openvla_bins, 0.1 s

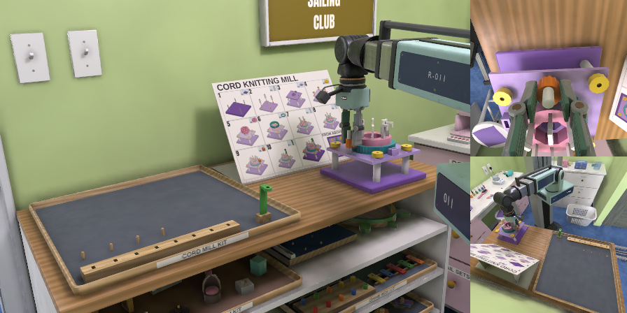R 303 -47 1172, 5 96 28, -47 -22 85, 27. Base. Camera 421, -5 -96 -28

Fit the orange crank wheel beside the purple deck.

128 130 129 128 128 128 0 128 128 128
